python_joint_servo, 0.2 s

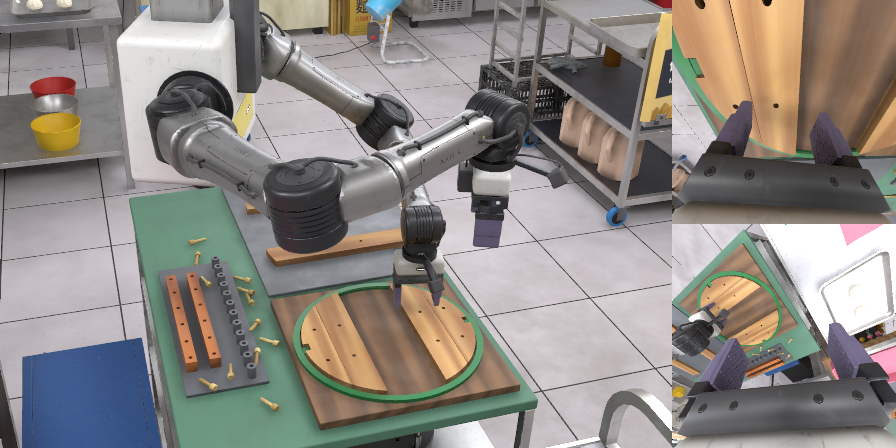R joints 97 55 -87 98 95 -98 44, 533 -320 1281, 0 0 -100, 0 -100 0, 94. L joints 56 13 -92 88 57 -80 -2, 441 -15 917, 0 0 -100, -99 -17 0, 68. Torso joints 595. Base. Camera 413 -1538 1982, -8 86 -51, 99 10 1
right.servo_j([1.699, 0.954, -1.520, 1.716, 1.667, -1.713, 0.769])
right.gripper.move(0.094)
left.servo_j([0.985, 0.231, -1.611, 1.528, 0.997, -1.390, -0.038])
left.gripper.move(0.068)
torso.move(0.595)
base.move(0.000, 0.000, 0.000)

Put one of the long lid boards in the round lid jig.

right.servo_j([1.700, 0.954, -1.520, 1.715, 1.667, -1.715, 0.769])
left.servo_j([1.009, 0.385, -1.697, 1.734, 0.988, -1.351, -0.207])
left.gripper.move(0.071)
torso.move(0.594)
